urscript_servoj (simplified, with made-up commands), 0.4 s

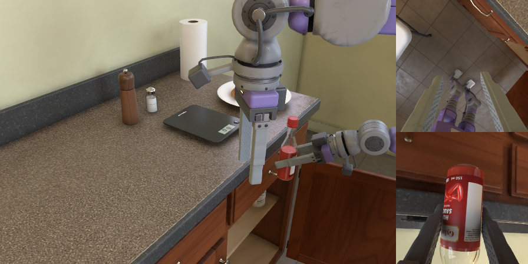R joints -17 29 161 0 23 -2, 524 -9 902, 84 26 -47, -30 95 0, 46. L joints 24 8 86 2 86 -157, 428 364 1131, -1 0 -100, 73 -68 -1, 52. Torso joints 325. Camera 209 784 1455, 53 -69 -49, -79 -61 0
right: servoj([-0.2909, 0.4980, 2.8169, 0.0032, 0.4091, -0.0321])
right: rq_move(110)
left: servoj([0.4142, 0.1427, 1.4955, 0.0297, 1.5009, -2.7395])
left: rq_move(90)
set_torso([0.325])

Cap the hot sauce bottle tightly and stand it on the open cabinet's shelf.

right: servoj([-0.2728, 0.4543, 2.6983, 0.0463, 0.3657, -0.0847])
right: rq_move(142)
left: servoj([0.4094, 0.1752, 1.4124, 0.0507, 1.4649, -2.7367])
left: rq_move(89)
set_torso([0.288])
